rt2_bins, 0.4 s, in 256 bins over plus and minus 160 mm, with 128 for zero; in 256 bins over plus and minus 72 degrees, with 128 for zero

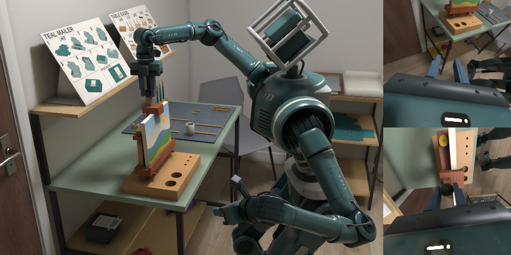R 527 -141 360, 0 0 -100, -97 24 0, 29. L 312 357 167, 44 -76 -48, -87 -50 -1, 32. Base. Camera 441 1317 835, -5 -92 -39, -100 6 -3

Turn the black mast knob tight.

0 128 128 128 128 128 106 255 128 128 128 128 128 128 181 128 128 128
